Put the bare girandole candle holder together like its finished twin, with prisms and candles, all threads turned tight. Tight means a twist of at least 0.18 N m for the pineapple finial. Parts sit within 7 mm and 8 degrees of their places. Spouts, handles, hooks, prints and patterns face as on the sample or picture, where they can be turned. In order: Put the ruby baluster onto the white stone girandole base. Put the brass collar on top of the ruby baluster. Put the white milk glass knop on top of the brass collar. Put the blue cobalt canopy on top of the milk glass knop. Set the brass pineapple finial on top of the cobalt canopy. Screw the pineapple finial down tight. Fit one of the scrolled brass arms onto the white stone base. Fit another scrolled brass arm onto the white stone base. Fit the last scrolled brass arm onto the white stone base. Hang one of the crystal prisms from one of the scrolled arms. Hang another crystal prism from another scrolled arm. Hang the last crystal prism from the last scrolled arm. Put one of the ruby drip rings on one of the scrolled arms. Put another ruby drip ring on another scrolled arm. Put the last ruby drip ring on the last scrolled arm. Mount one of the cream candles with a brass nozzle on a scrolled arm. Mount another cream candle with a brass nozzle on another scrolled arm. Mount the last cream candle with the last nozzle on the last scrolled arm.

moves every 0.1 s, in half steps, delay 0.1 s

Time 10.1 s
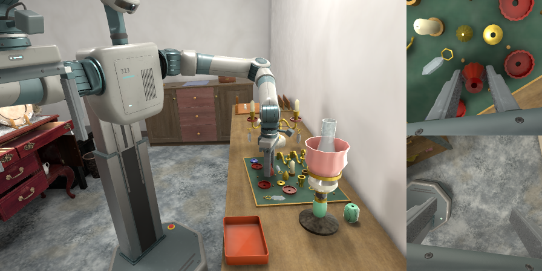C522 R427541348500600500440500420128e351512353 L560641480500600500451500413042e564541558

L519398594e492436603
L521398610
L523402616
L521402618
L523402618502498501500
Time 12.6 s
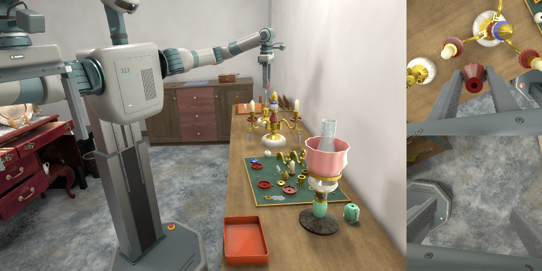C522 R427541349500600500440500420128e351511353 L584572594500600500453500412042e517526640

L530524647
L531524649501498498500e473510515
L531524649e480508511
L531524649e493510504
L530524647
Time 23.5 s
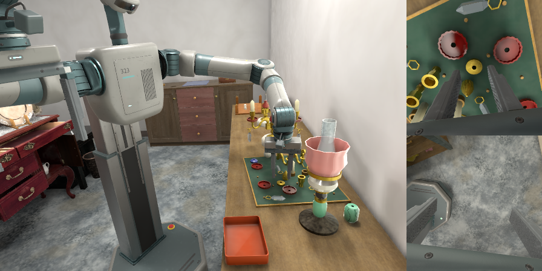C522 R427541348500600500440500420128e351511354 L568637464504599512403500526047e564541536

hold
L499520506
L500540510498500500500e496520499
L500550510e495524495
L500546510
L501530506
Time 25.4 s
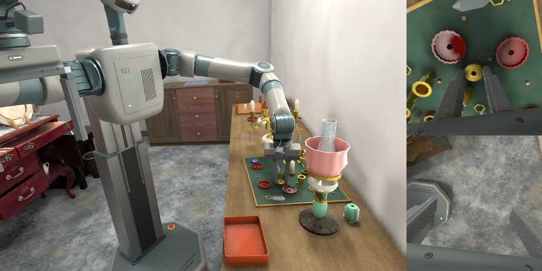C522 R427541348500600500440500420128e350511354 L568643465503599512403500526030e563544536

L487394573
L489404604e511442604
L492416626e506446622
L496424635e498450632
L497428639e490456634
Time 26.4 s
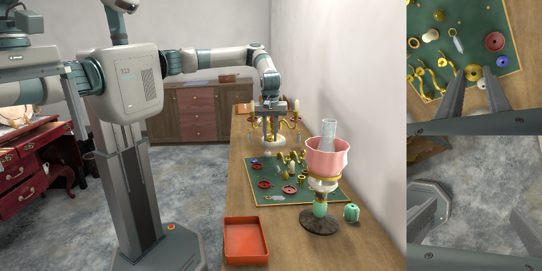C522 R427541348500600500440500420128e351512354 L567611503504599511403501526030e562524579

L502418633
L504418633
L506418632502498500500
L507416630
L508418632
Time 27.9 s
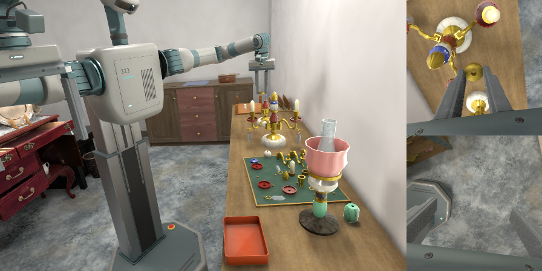C522 R427541349500600500440500420128e351512353 L574576582503599511403500523030e519524639

L535514650502498500500
L539516649
L541516649
L545514648e474508513
L546514645e483504508
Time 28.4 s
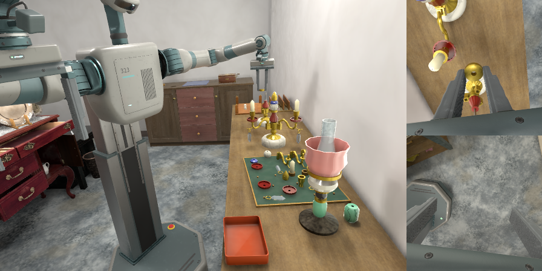C522 R427541349500600500440500420128e351511353 L582579611502599511403499522030e508528645

L548514645e496506501
L550514644501498498500
L551512640
L549512630
L541510607
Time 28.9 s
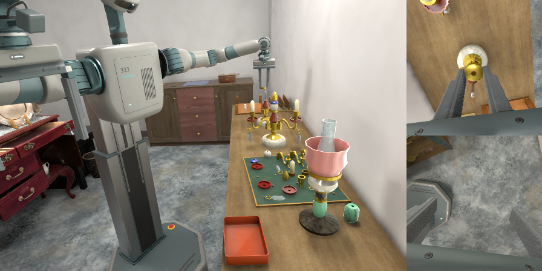C522 R427541349500600500440500420128e351511353 L590582636502599510402500522030e507529645

L532506581
L520500549
hold
hold
hold
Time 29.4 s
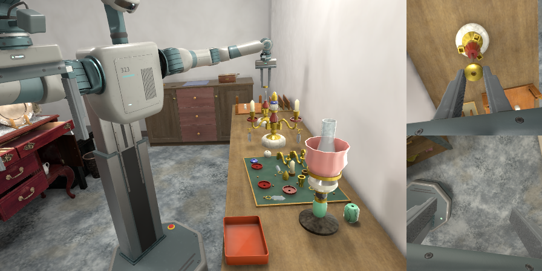C522 R427541349500600500440500420128e351511353 L597584654503599511402500522030e511527644

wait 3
L498498499
L497496497
hold
L497496497
hold
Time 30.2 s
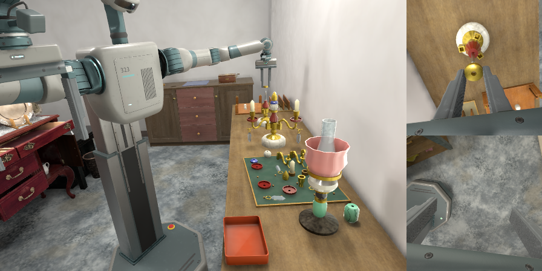C522 R427541349500600500440500420128e351511353 L597584654503599512402500522030e511527643

hold
L498512499
L498524499502498500500
L498532499
L498532499
L498526499
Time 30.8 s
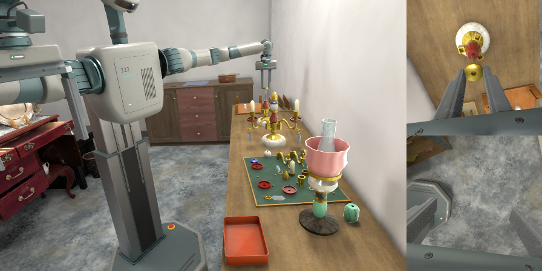C522 R427541349500600500440500420128e351511353 L597587654503599512402500521030e511527644

L498522499e502508500
L496514501
hold
hold
hold
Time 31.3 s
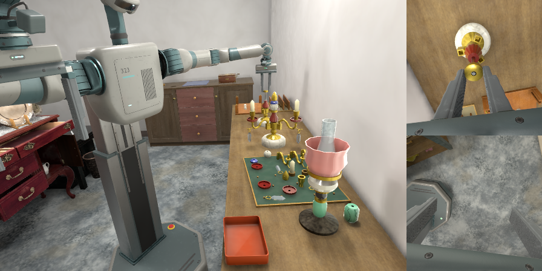C522 R427541349500600500440500420128e351511353 L597591654503599512402500521030e510528644

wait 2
L498520499
L498544499
L498566500
L498572500
L498564500
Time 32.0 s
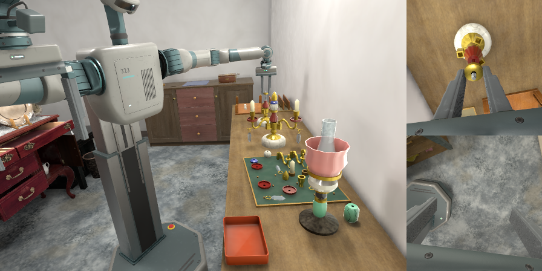C522 R427541349500600500440500420128e351511353 L597596653503599513402500521030e510528644

L498548499
L498528499
hold
hold
hold
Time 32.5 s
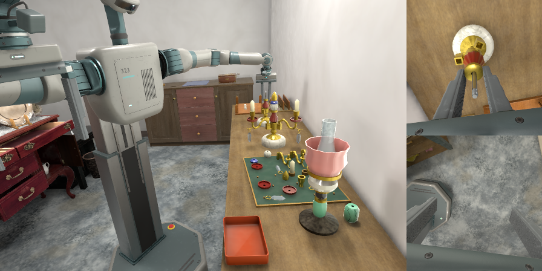C522 R427541349500600500440500420128e351511353 L597606653503599512402500521030e511528643

hold
L498500500500500500513
hold
hold
hold
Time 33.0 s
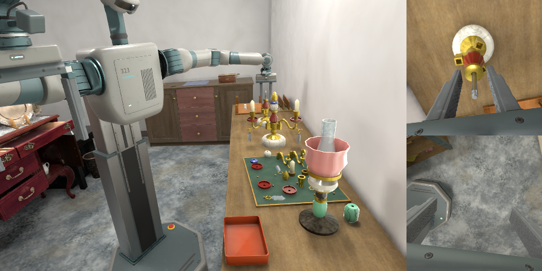C522 R427541349500600500440500420128e351511353 L597606653503599513402500521043e511528643

L496492499
L493472498
L492444492
L490410478498498500500e495502503
L494388458500496500500
L509388430500492500500
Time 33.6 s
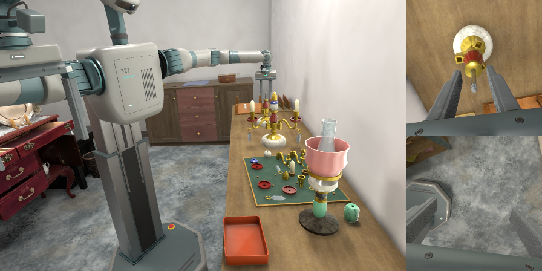C522 R427541349500600500440500420128e351511353 L597600652503599512402500521043e510528644

L528404405500486500509
L547428383500482502500
L559448370500480502500
L559460364500480502500
L554466359500480500500
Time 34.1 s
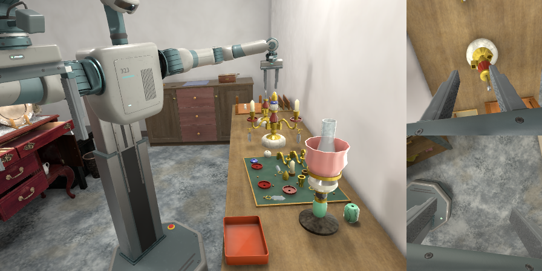C522 R427541349500600500439500420128e351511353 L602583635502599512401500512052e518525639

L541468356498478500500
L529468351498476499500
L516472348498476500500
L505476346500476500500
L495480347500476500500
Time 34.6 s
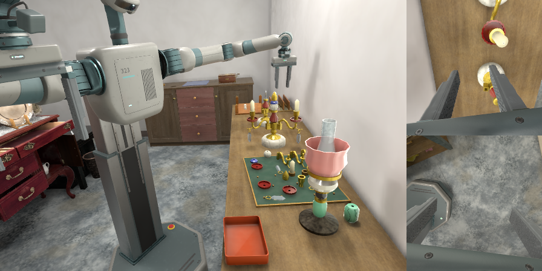C522 R427541349500600500440500420128e351511353 L611577608500599512400500497052e532521628

L482482346500476500500e548480445
L471484349500476500500e545480448
L459488350500474500500e539480451
L447500354500474500500e536486454
L438514359498476500500
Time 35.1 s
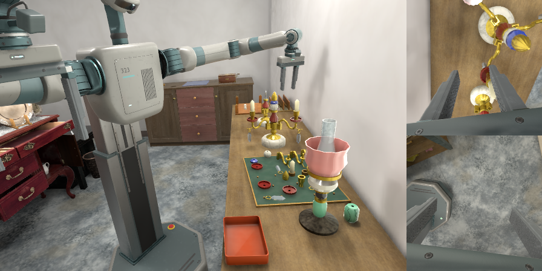C522 R427541349500600500440500420128e351511353 L609574578498599513402500481052e541518618

L432532368498476500500
L428552376499478502500
L428576392500480502500
L429596404500482502500
L435612419498484500500e521522468
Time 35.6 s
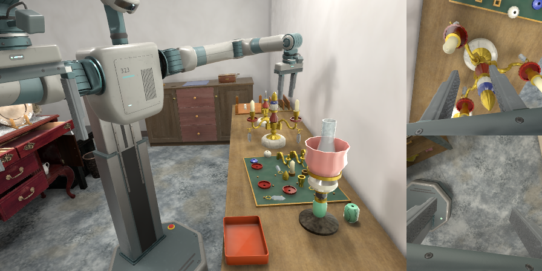C522 R427541349500600500440500420128e351511353 L597581552496599513406500466052e547518611

L437622427498486500500e522524466
L439626435498488500500e522524466
L437628437498488500500
L436628440498488500500
L434628442498488500500
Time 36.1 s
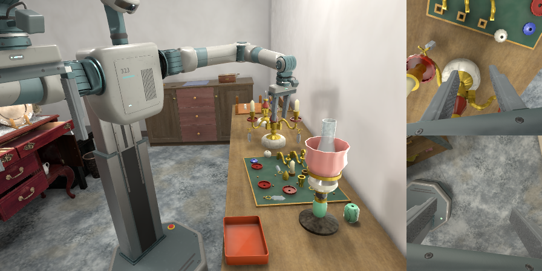C522 R427541349500600500440500420128e351511354 L585604538495599513409500458052e551522604

L435624444500490500500
L438614447500490500500
L446594456500492500500
L457572467
L472542480498496500500
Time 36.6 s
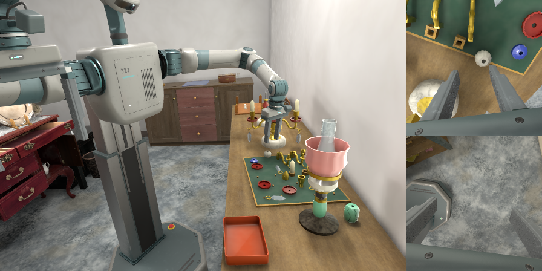C522 R427541348500600500440500420128e351511354 L574627527493599513413501451052e556530595

hold
L493506498
hold
hold
hold
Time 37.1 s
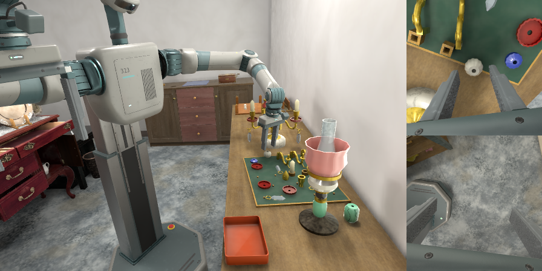C522 R427541349500600500440500420128e351511354 L570633524493599512414500450052e556533593

hold
hold
L501500504
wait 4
L497516505
L494534508e503510489
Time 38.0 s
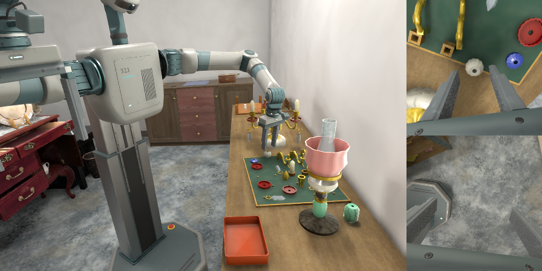C522 R427541349500600500440500420128e351511354 L570633525493599512414500450052e556533593

L492552510
L494558508
L494552508
L496540507
L497524505
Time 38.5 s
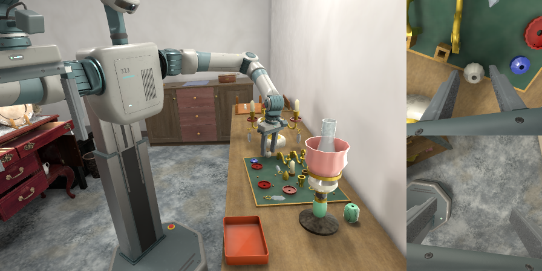C522 R427541348500600500440500420128e351511354 L570642526493599512414500450052e557536592

hold
hold
hold
L498498500500500500460
L498498500500500500460
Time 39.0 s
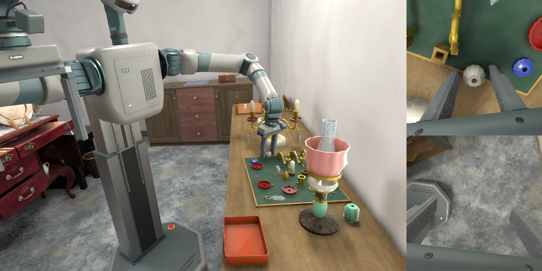C522 R427541349500600500440500420128e351511354 L569644526493599512414500450052e557537591

L499498502500500500460
L500498502500500500490
L500498502500500500490
L500498500500500500490
L498498500
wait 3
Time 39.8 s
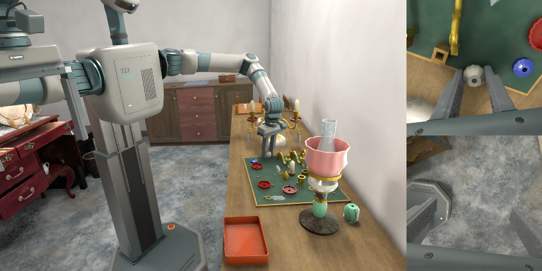C522 R427541349500600500440500420128e351511354 L569644526493599512414500450036e557537591

hold
L499474502
L503446505
L521412518
L540392536
L556382550e481448550
L564378560e480450546
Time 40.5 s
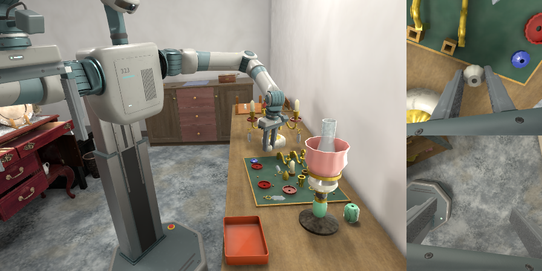C522 R427541348500600500440500420128e351511354 L572634528493599512414500450036e555533595

L567376564e479452547
L565376564
L564376567
L562376569
L561378573500498500500
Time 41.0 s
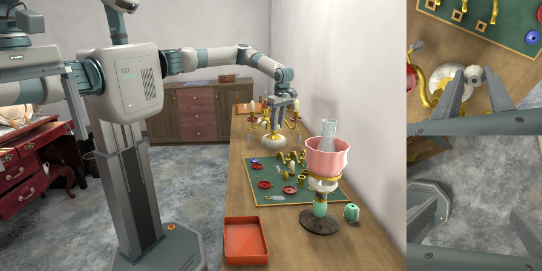C522 R427541349500600500440500420128e351511354 L584611540493599512414500450036e551525605

L561382580
L563392589
L566402599
L564418610502498500500
L563432620
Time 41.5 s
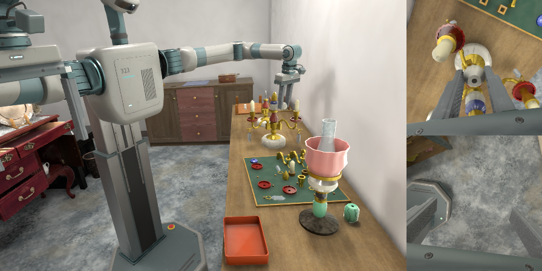C522 R427541349500600500440500420128e351511354 L597589555492599511414499449036e546520612

L557450630e478488526
L551464640
L542476646
L533484650501498498500
L521490653
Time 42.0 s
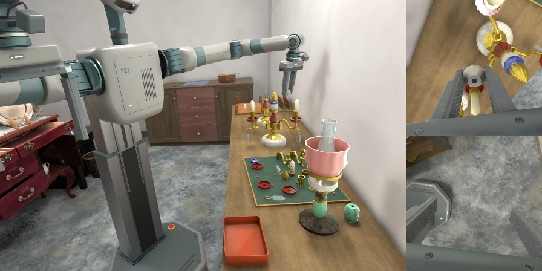C522 R427541349500600500440500420128e351511354 L608580579492599511414499448036e542518618

L509492654
L497496655
L487500654502498500500
L478506652
L470508652
